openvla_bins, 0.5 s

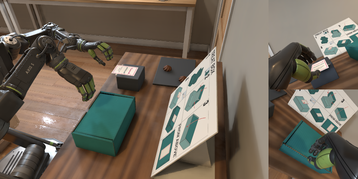R -182 17 802, 8 79 61, 95 11 -28, 7, tips 15 36 124, 21 58 125, 4 58 125, -12 59 122, -27 61 109. L -140 -141 1028, 64 77 1, -60 49 63, 28, tips 15 -25 125, 21 -68 125, 4 -68 125, -12 -69 122, -27 -71 109. Base. Camera 636, -5 -78 -62

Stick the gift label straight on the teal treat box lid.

127 128 127 128 128 128 19 128 128 128 128 128 128 128 128 128 128 128 128 128 128 128 132 136 132 126 132 124 75 128 128 128 128 128 128 128 128 128 128 128 128 128 128 128 128 128 128
